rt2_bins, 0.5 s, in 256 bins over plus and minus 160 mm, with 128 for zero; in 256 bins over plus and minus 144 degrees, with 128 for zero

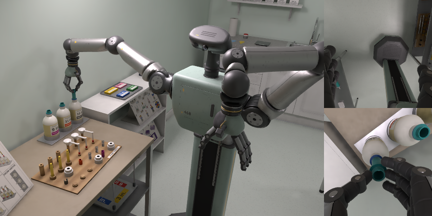R 94 -875 233, 6 -1 -100, 94 -33 7, 17, tips 0 -17 144, 23 14 146, 0 18 147, -23 14 146. L 425 234 420, 0 0 -100, 0 -100 0, 126, tips 0 76 145, 23 -74 147, 0 -74 147, -23 -74 147. Base. Camera 1174 481 940, -75 -49 -44, -56 82 5

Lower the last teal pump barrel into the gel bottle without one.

0 128 129 97 128 128 128 249 128 128 128 128 128 128 128 128 128 128 128 128 128 128 128 128 128 128 0 128 128 128 128 128 128 128 128 128 128 128 128 128 128 128
